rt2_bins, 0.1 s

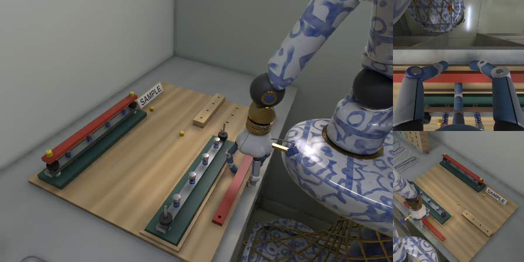R 292 197 27, 0 0 -100, 50 87 0, 49, tips 0 -31 146, 28 16 146, -29 17 146. Base. Camera 217 749 564, 31 -73 -61, -90 -43 6

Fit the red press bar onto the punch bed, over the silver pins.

0 128 128 128 128 128 128 176 128 129 128 127 128 128 127 129 128 128 128 128
